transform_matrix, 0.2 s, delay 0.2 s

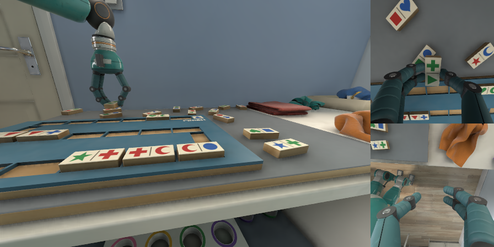R 335 -388 217, -1 0 -100, 37 -93 0, 44, tips 0 -31 146, 12 30 146, -12 30 147. L 567 288 74, 0 1 -100, 13 -99 -1, 25, tips 0 22 146, 12 -20 146, -12 -20 147. Base. Head 6 17. Camera 180 9 126, 95 10 -30, 10 -99 0
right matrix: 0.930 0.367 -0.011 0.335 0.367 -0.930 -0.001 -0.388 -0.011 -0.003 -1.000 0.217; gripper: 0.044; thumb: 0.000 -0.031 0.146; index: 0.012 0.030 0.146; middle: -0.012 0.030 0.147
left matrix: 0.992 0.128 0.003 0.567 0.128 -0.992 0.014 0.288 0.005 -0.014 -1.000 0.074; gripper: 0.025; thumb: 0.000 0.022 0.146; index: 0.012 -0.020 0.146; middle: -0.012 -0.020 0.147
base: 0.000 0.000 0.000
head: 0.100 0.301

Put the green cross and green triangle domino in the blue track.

right matrix: 0.930 0.367 -0.011 0.335 0.367 -0.930 -0.002 -0.388 -0.010 -0.002 -1.000 0.217
left matrix: 0.667 0.745 -0.004 0.519 0.745 -0.666 0.014 0.331 0.008 -0.012 -1.000 0.074; gripper: 0.010; thumb: 0.000 0.010 0.142; index: 0.012 -0.012 0.144; middle: -0.012 -0.010 0.144
head: 0.098 0.301
